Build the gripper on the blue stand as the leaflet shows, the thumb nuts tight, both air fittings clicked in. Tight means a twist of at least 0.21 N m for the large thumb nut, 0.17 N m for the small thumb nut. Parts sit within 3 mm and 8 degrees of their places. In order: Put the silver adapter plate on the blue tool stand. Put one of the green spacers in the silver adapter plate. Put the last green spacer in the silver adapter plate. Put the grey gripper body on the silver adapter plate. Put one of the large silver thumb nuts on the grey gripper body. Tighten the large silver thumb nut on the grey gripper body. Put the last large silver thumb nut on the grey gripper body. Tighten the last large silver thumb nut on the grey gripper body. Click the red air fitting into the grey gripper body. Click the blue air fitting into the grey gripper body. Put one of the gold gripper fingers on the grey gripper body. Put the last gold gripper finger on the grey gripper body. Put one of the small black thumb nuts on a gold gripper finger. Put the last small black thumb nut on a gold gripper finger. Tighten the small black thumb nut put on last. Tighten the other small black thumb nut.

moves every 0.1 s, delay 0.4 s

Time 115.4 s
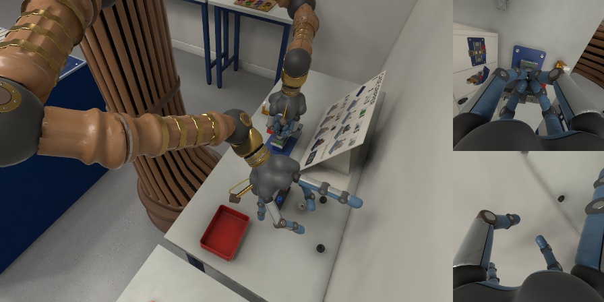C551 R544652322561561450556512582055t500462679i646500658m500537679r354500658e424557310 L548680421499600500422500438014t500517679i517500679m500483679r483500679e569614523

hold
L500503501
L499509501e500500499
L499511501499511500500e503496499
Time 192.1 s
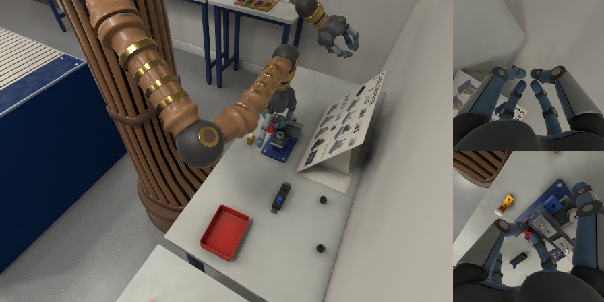C551 R542682432500600500586500449008t500487677i616500677m499514678r381500676e481613348 L631653514579561491533470590019t500519679i520500679m500481679r481500679e539588615

R498500500t500499500
Rt500499499m500502499
Rt500499499m500501499
R499498500t500495499i505500497m501504499r495500497
R499488500t500494500i517500490m501505500r485500491
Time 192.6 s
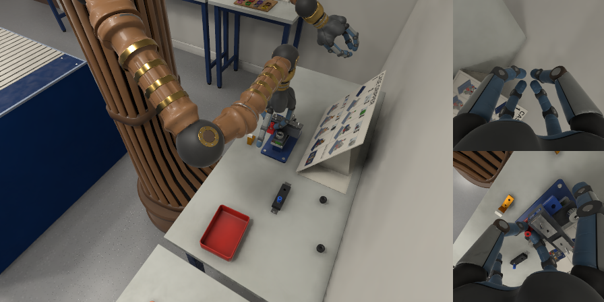C551 R542682432500600500586500449012t500485678i616500677m499516679r381500676e480613348 L631653514579561491533470590019t500519679i520500679m500481679r481500679e539588615

R499477497t500495501i520500488r484500490
R499473486i516500490m500503501r484500489
R499474474t500499501i513500491r487500490e493484483
R499483461i510500492r490500492e484484477
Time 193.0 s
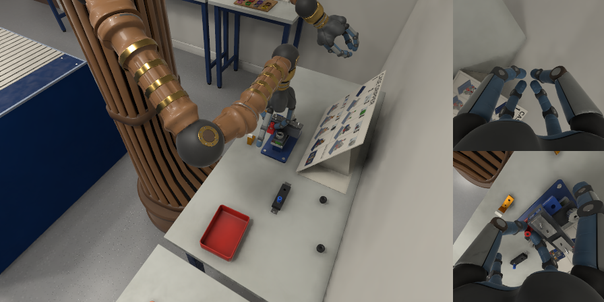C551 R542681432500600500586500449020t500480677i622500674m500519678r376500673e481613348 L631653514579561491533470590019t500519679i520500679m500481679r481500679e539588615

R499494452i508500494e476488475
R500502447r497500497e472492477
R500506448i502500498e471493479
R499510449e472494482
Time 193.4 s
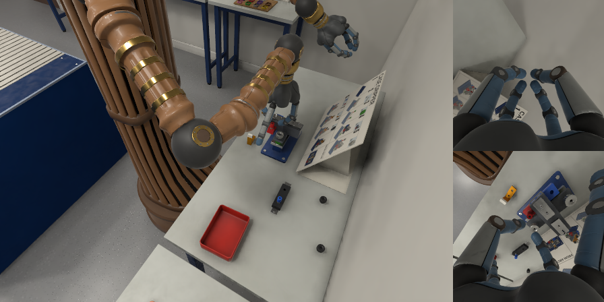C551 R542670422500600500586500449025t500478679i641500661m500522678r358500661e477607341 L631653514579561491533471590019t500519679i520500679m500481679r481500679e539588615

R499513450r499500499e474496485
R500516451e475497487
R500519452e477498490
R499520453e479500492
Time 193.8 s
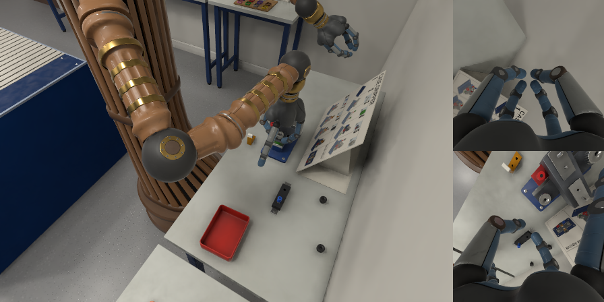C551 R543672402500600501586500449025t500478679i645500658m500522678r355500658e467604333 L631653514579561491533470590019t500519679i520500679m500481679r481500679e539588615

R499521456e482501494
R499520461e486502496
R499517467e490502498
R499513475e494501499
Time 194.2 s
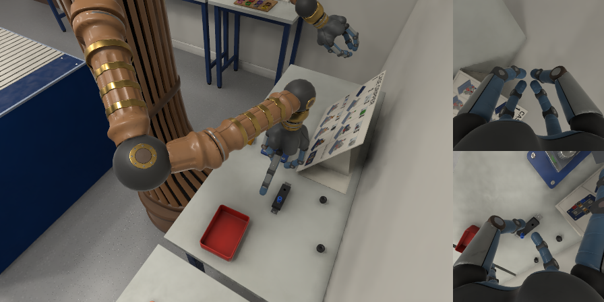C551 R543681379499600501586501449025t500478679i645500658m500522678r355500658e452603327 L631653514579561491533470590019t500519679i520500679m500481679r481500679e539588615

R499509481
R499505490
hold
hold
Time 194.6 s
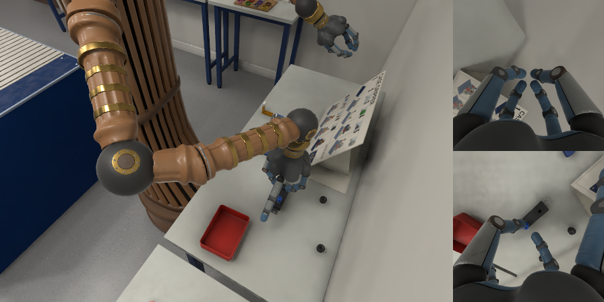C551 R543689365499600501586501449025t500478679i645500658m500522678r355500658e448604325 L631653514579561491533470590019t500519679i520500679m500481679r481500679e539588615

hold
R499508499
R498516498
R498520499
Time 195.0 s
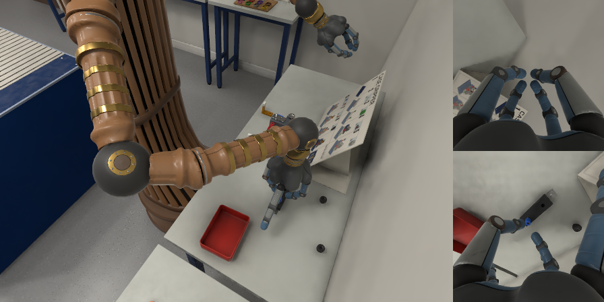C551 R543691361500600500586500449025t500478679i645500658m500522678r355500658e446604325 L631653514579561491533470590019t500519679i520500679m500481679r481500679e539588615

R498519499
R498515500
R498510499e503503502
R499505500e503499500
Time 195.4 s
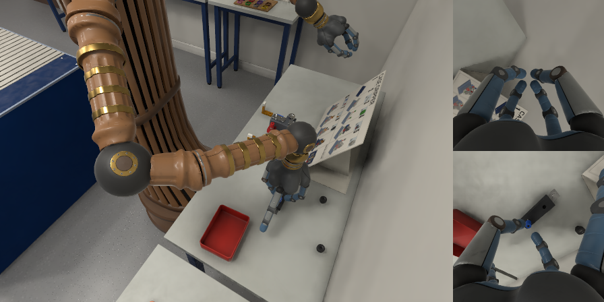C551 R542696361499600500586501449025t500478679i646500658m500522678r355500658e446607326 L631653514579561491533470590019t500519679i520500679m500481679r481500679e539588615

Re502500501
hold
hold
Rt500502500m500498500
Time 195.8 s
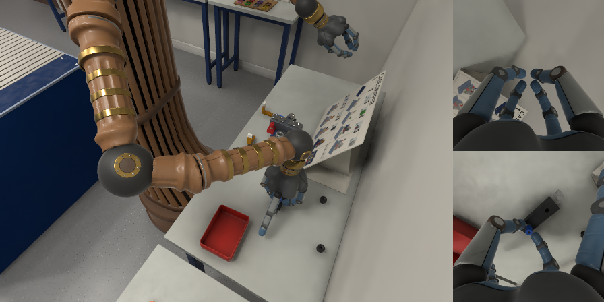C551 R542702361499600500586501449025t500478679i646500658m500522678r355500658e446608327 L631653514579561491533470590019t500519679i520500679m500481679r481500679e539588615

Rt500504500m500496500
Rt500504500
Rt500505500m500496500
Rt500504500m500495500
Rt500505500
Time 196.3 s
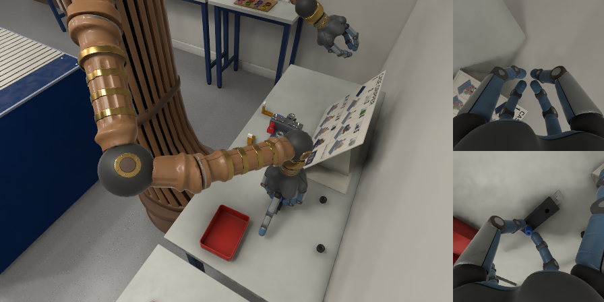C551 R542702361500600500586500449022t500479679i646500658m500521679r355500658e446608328 L631653514579561491533470590019t500519679i520500679m500481679r481500679e539587615

Rt500505500m500495500
Rt500503498i500500501m500494497r500500501
Rt500510493i495500504m500483489r505500504
Rt500517488i492500506m500473481r508500506
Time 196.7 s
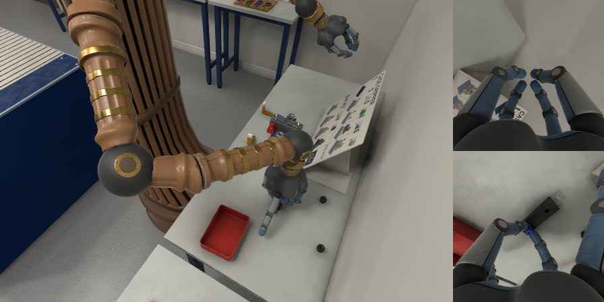C551 R542702361500600500586500449013t500484679i646500658m500517679r355500658e446608328 L631653514579561491533470590019t500519679i520500679m500481679r481500679e539587615

Rt500519487i492500506m500473481r508500506
Rt500519488i492500506r508500506
Ri492500506r508500506
Ri492500505r508500505
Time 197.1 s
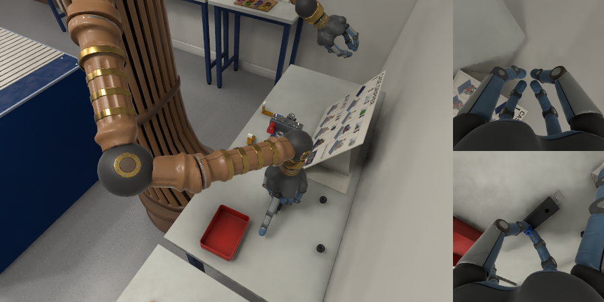C551 R542702361500600500586500449009t500486678i641500661m500514678r359500661e446608328 L631653514579561491533470590019t500519679i520500679m500481679r481500679e539588615

R499497499i492500505r508500505
R499488499i492500505r508500505
R499477502i492500504r508500504
R500469511i492500504r508500504
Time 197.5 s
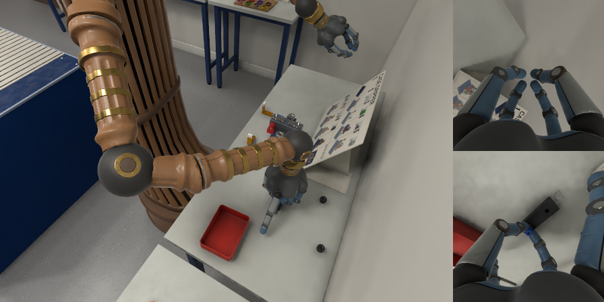C551 R542702361500600500586500449009t500486678i632500668m500514678r368500668e446608328 L631653514579561491533470590019t500519679i520500679m500481679r481500679e539587615

R501465521i493500504r507500504e511489497
R502466532e518489499
R503470540i495500503r505500503e523492503
R503472543e525496507
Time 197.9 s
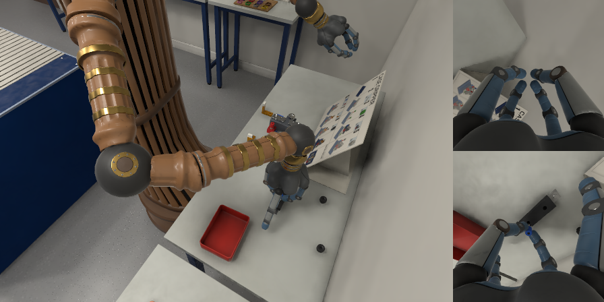C551 R542693363500600500586500449009t500486678i622500673m500514678r378500673e446606326 L631653514579561491533470590019t500519679i520500679m500481679r481500679e539587615

R503473543e527497509
R503475544e529497510
R503477545e531498512
R504479547e533499515
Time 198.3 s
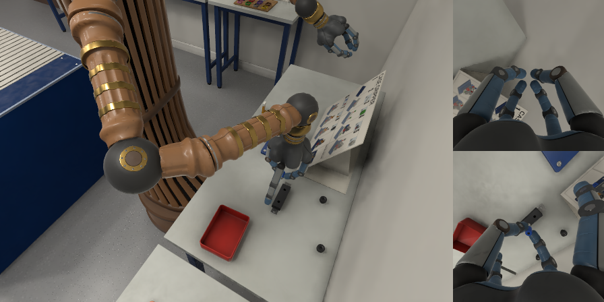C551 R544679379500600500586500449009t500486678i617500677m500514678r383500677e454602327 L631653514579561491533470590019t500519679i520500679m500481679r481500679e539587615

R504482548e534500518
R503486549e534501521
R503489549e534501523
R504493549
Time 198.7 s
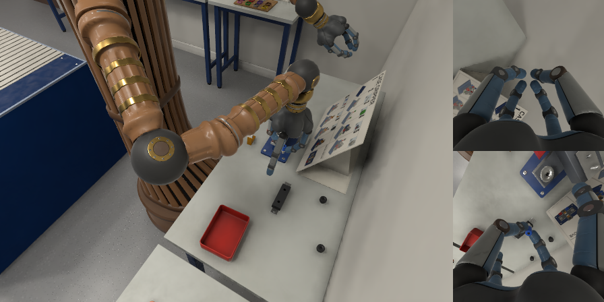C551 R546669399500600500586500449009t500486678i616500677m500514678r384500677e467601331 L631653514579561491533470590019t500519679i520500679m500481679r481500679e539588615

R504496549
R503500550
R503503550e530505532
R503510545e526505531
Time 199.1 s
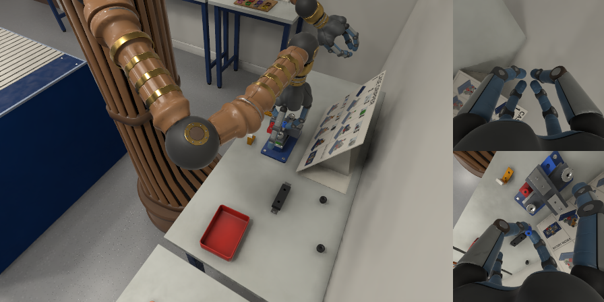C551 R549664420500600500586500449009t500486678i616500677m500514678r384500677e482602341 L631653514579561491533470590019t500519679i520500679m500481679r481500679e539588615

R502517538e519508528
R500523522
R499526507
R498521499
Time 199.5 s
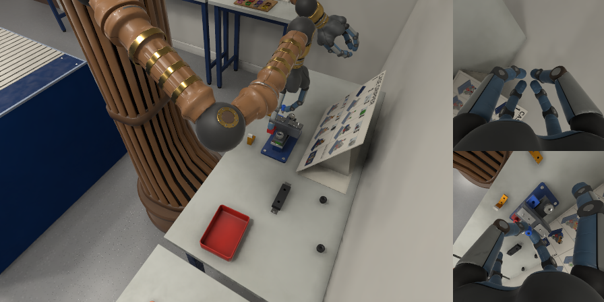C551 R551666442499600499586500449009t500486678i616500677m500514678r384500677e495604355 L631653514579561491533470590019t500519679i520500679m500481679r481500679e539588615

R498515498
R498507499
hold
hold
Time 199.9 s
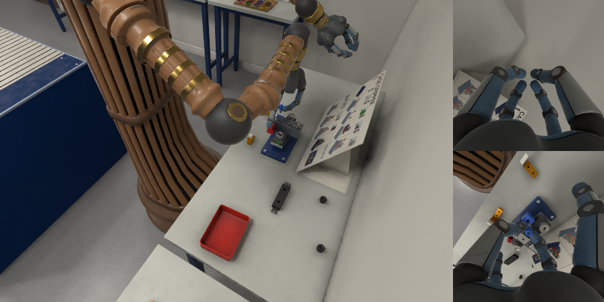C551 R552677448499600500586500449009t500486678i616500677m500514678r384500677e496609360 L631653514579561491533470590019t500519679i520500679m500481679r481500679e539588615

hold
R499500499
R499501499
R498502499
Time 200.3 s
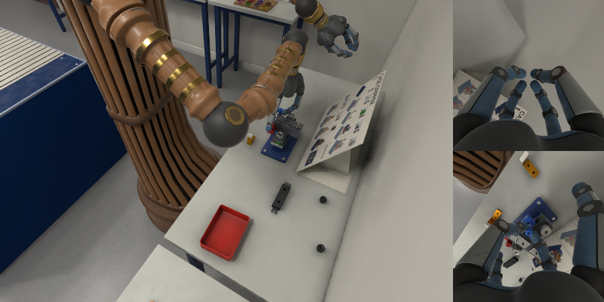C551 R552679448500600500586500449009t500486678i616500677m500514678r384500677e495610360 L631653514579561491533470590019t500519679i520500679m500481679r481500679e539588615

R498503499
R498504500
R498504500
R499503500
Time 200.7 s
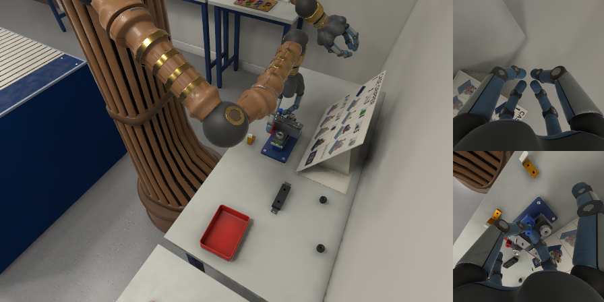C551 R552679447500600500586500449009t500486678i616500677m500514678r384500677e495611360 L631653514579561491533470590019t500519679i520500679m500481679r481500679e539588615

hold
hold
hold
R499501499t500527481i501500499m500464472r499500500
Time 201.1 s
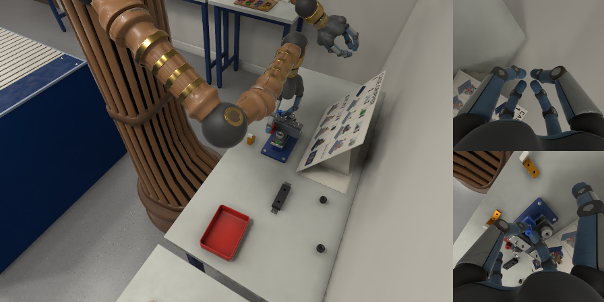C551 R552681447500600500586500449009t500486678i616500677m500514678r384500677e494611360 L631653514579561491533470590019t500519679i520500679m500481679r481500679e539588615

R499504499t500530478m500459467e502498500
R499506499t500530477m500459466r500501500
R500505499i500500501r501500500
R500507498i499500501
R501508498t500529478m501459466
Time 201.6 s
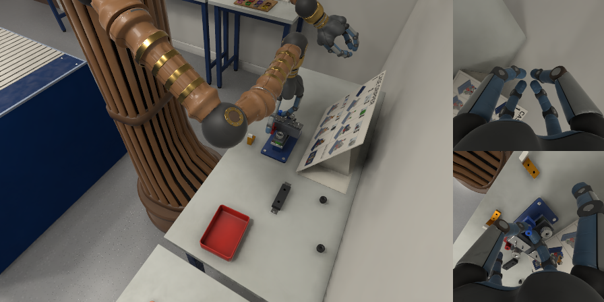C551 R552682447500600500586500449008t500486678i616500677m500514678r384500677e494611360 L631653514579561491533470590019t500519679i520500679m500481679r481500679e539588615

R501509498m501458465
R501510498
hold
R501508498
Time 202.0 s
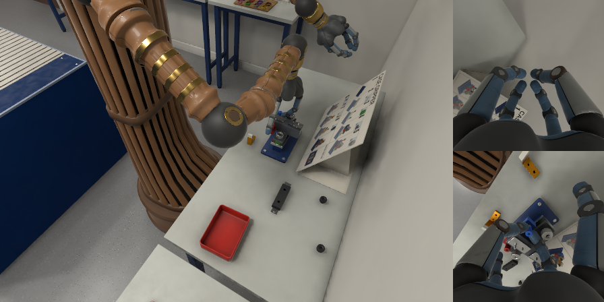C551 R552683447500600500586500449007t500487677i617500677m499514677r384500677e494611360 L631653514579561491533470590019t500519679i520500679m500481679r481500679e539588615

R500505499
R500502499
R499500499
R499498500
R499496500
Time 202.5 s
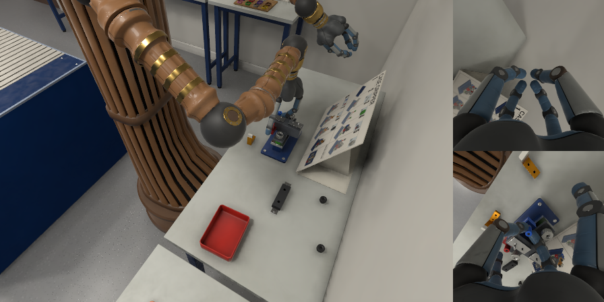C551 R552683447499600500586501449007t500486677i615500677m499513677r384500677e494612360 L631653514579561491533470590019t500519679i520500679m500481679r481500679e539588615

R499495500
hold
hold
hold
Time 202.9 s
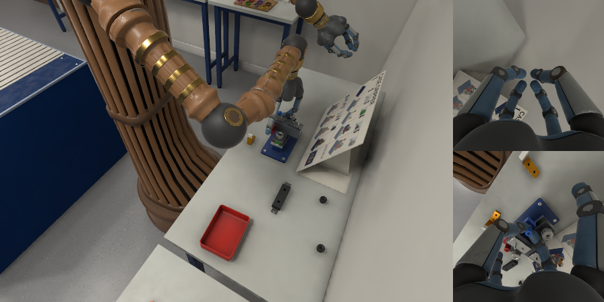C551 R552683447499600500586501449008t500486677i615500677m499513677r384500677e494612360 L631653514579561491533470590019t500519679i520500679m500481679r481500679e539588615

R498499500t500516491m500476485
R498500500t500499500m500499500
R499500500m500501500
Rt500499499m500502500
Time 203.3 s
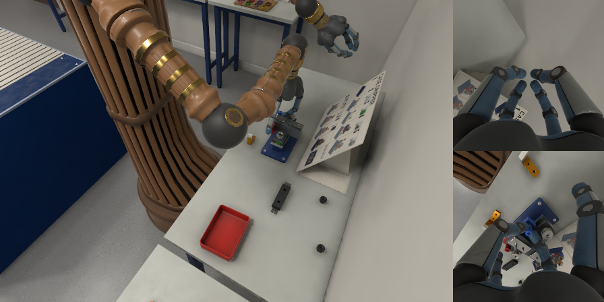C551 R552682447500600500586500449008t500487677i615500677m499514677r384500677e494612360 L631653514579561491533470590019t500519679i520500679m500481679r481500679e539588615

Rt500499499m500502499
R499498500t500499499m500502499
R498488500t500491500i513500493m500509500r487500494
R496477499t500489501i517500491m501509501r483500491e505490497
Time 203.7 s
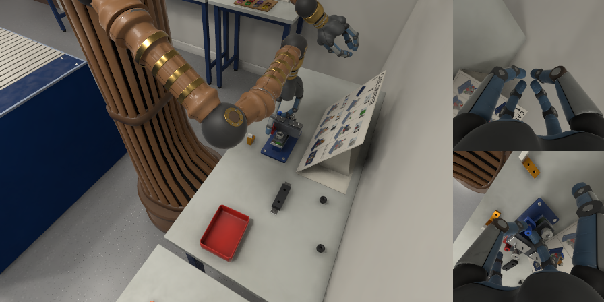C551 R552682447500600500586500449013t500483678i615500677m499516678r384500677e494612360 L631653514579561491533470590019t500519679i520500679m500481679r481500679e539588615

R487471499t500493501i517500490m501508501r483500490e503488493
R475470499500499500500t500498501i516500489r485500490
R462477499500498500500i514500489m500502501r486500489
R453487497i511500491r490500492
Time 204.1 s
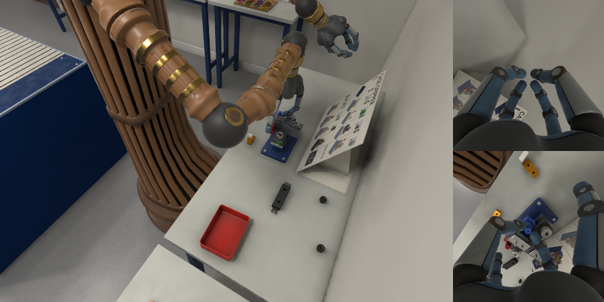C551 R551678448500600500586500449027t500476678i625500672m499522678r374500672e495610360 L631653514579561491533470590019t500519679i520500679m500481679r481500679e539588615

R453503491500498501500r495500495e479507484
R458518485500497501500e474508481
R470530479i502500499e470510481
R480537476500498501500e470509483
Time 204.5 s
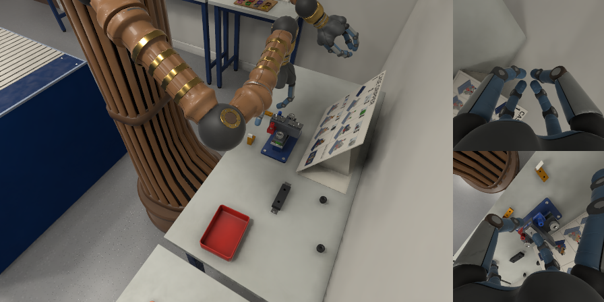C551 R537668447501600500587499451033t500474679i643500660m500526679r359500662e490609354 L631653514579561491533471590019t500519679i520500679m500481679r481500679e539588615

R489536478
R494531482500499501500r495500496
R496524486
R497517489499499500500
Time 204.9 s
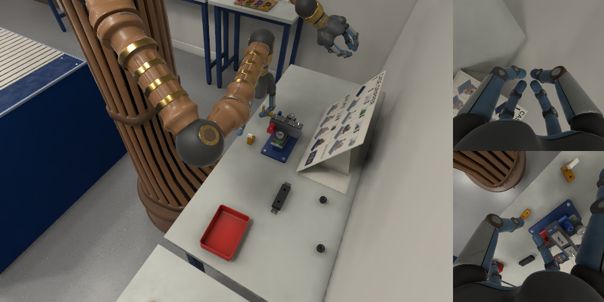C551 R524679439501600500589500454033t500474679i647500657m500527679r359500662e477613346 L631653514579561491533470590019t500519679i520500679m500481679r481500679e539588615

R498509494r496500496
hold
hold
Rr496500496
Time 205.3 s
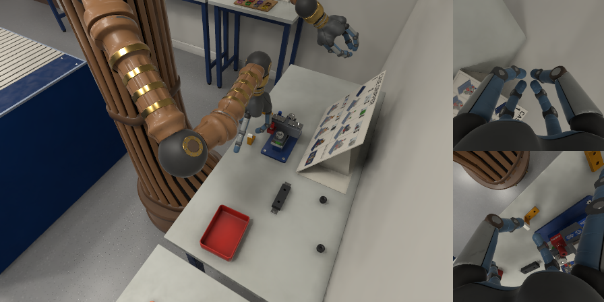C551 R522691433500600500589500455033t500474679i646500657m500527679r356500660e470615343 L631653514579561491533470590019t500519679i520500679m500481679r481500679e539588615

R499501499
R498511497
R497522496e494505500
R498528497e494507502
R498529498e495508503
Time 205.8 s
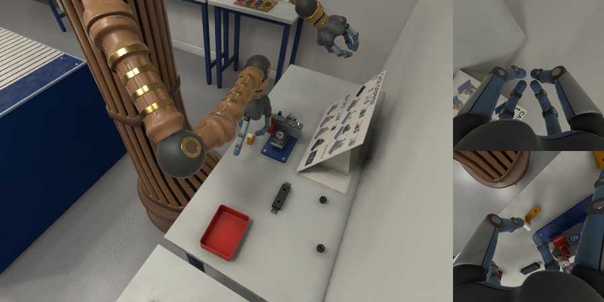C551 R522691432500600499589500455033t500474679i646500657m500527679r357500661e470616343 L631653514579561491533470590019t500519679i520500679m500481679r481500679e539588615

R498523499e496507503
R499515500e497505502
R499507499e499502501
Re500501500
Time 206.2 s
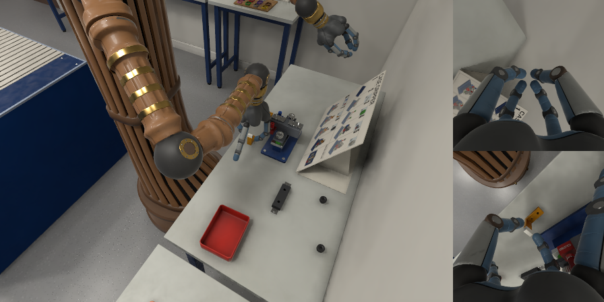C551 R522701431499600500589500455033t500474679i646500657m500527679r357500660e468619344 L631653514579561491533470590019t500519679i520500679m500481679r481500679e539588615

hold
R499499500
Rt500503500m500497500r497500497
Rt500508500m500491500
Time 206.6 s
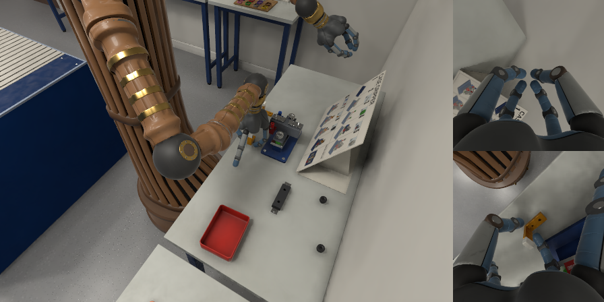C551 R522707431500600499589500455033t500474679i646500657m500527679r357500660e467620344 L631653514579561491533470590019t500519679i520500679m500481679r481500679e539588615

Rt500512500m500488500
Rt500505498i499500501m500492496r497500498
Rt500501500i499500500m500497499r496500496
Rt500507496i499500501m500489494r498500498
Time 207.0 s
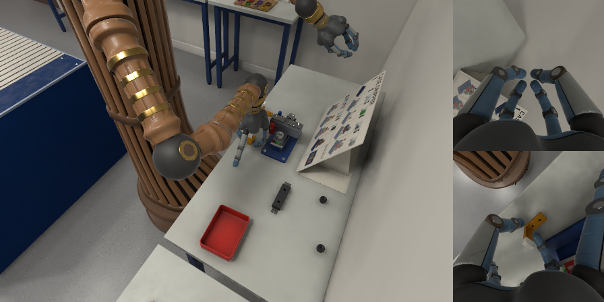C551 R522707431500600499589500455028t500477679i646500657m500524679r358500661e467620344 L631653514579561491533470590019t500519679i520500679m500481679r481500679e539588615

Rt500515492i496500504m500480489r504500503
Rt500521488i494500505m500471482r508500506
Ri491500507m500472482r508500506
Ri492500506r508500506
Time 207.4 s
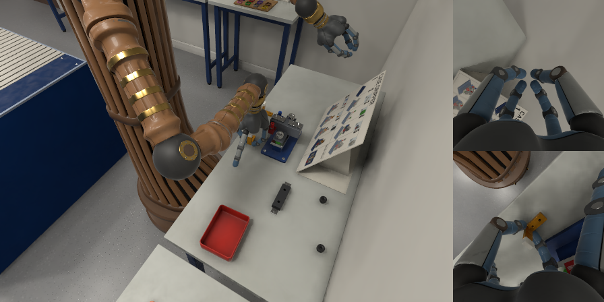C551 R522707431500600499589500455017t500482679i643500660m500518679r355500659e467620344 L631653514579561491533470590019t500519679i520500679m500481679r481500679e539588615

Ri492500506r508500505
Ri492500505r508500505
R499498500i493500504r508500505
R499489500i497500502r508500505
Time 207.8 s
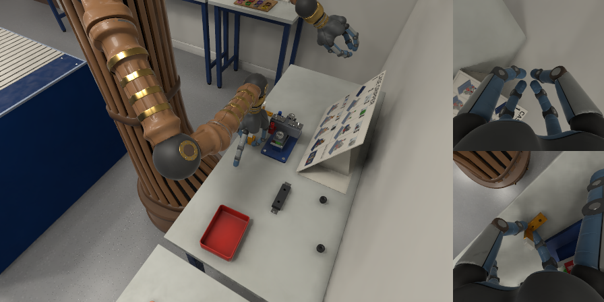C551 R522707431500600499589500455014t500484678i635500666m500517678r364500665e467620344 L631653514579561491533470590019t500519679i520500679m500481679r481500679e539588615

R498477499i495500503r508500504
R498464499500501500500i494500503r508500504e505487493
R499454500i497500502r507500504e509483492
R501448500500500500500i497500501e512482494
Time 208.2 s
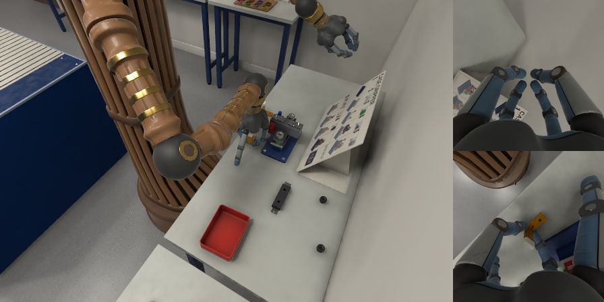C551 R522705431500600500589500455014t500484678i627500672m500517678r373500671e467620344 L631653514579561491533470590019t500519679i520500679m500481679r481500679e539588615

R504447500500497500500i497500501r504500502e515481495
R510456502500487500500i498500501e521475496
R515467502501475500500i497500501e525470498
R518478502501468501500i496500501e525470499
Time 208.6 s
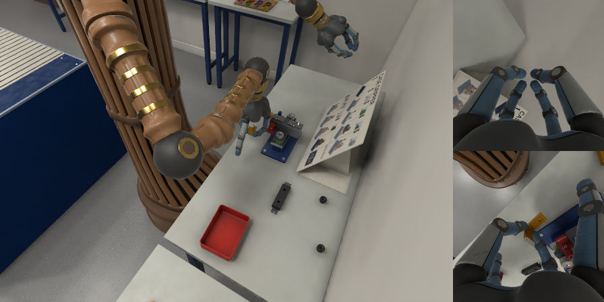C551 R522687431500600500589500454014t500484678i623500674m500517678r382500676e470613341 L631653514579561491533470590019t500519679i520500679m500481679r481500679e539588615

R519485502501467501500i497500501e523473501
R519490503501467500500i497500501e521476503
R520494502501467500500e518478502
R520497502502467500500e517481505
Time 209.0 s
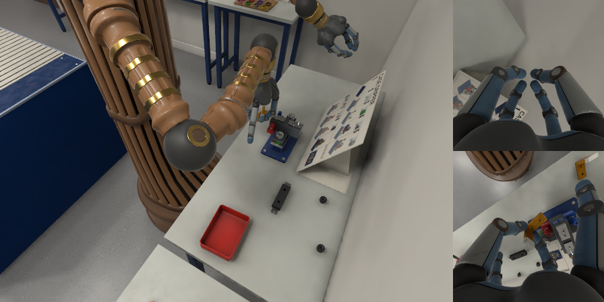C551 R528672432500600501599500485014t500484678i618500676m500517678r384500677e479601339 L631653514579561491533470590019t500519679i520500679m500481679r481500679e539588615

R520498503502467500500e517482506
R521499502501467500500
R522500503501467500500
R523501503501469500500
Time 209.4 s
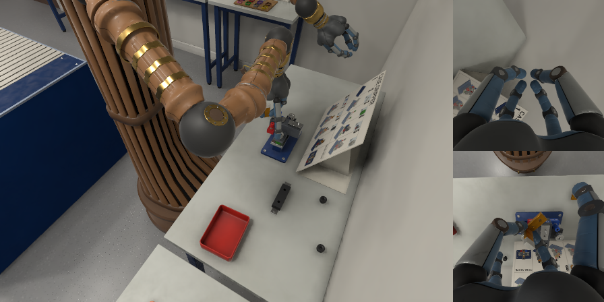C551 R537669433499600502594501535014t500484678i616500677m500517678r384500677e488591341 L631653514579561491533470590019t500519679i520500679m500481679r481500679e539588615

R522502503501473500500
R518503502500483500500e514491511
R511503501500492499500e509496508
R504502500
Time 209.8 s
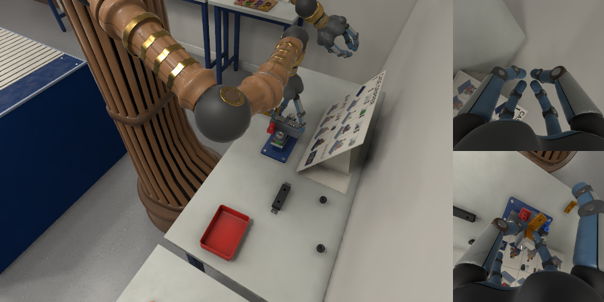C551 R547670435496600503566500575014t500484678i616500677m500517678r384500677e495585345 L631653514579561491533470590019t500519679i520500679m500481679r481500679e539588615

R500500499
hold
hold
R499501500499500500500
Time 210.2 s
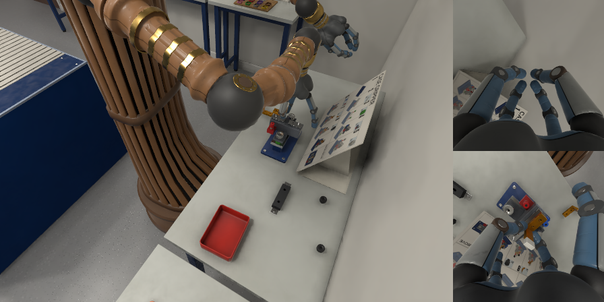C551 R553671435496600502552500586014t500484678i616500677m500517678r384500677e499583348 L631653514579561491533471590019t500519679i520500679m500481679r481500679e539588615

R500502500499500501500
R500503500499501501500
R499503500
R498503500
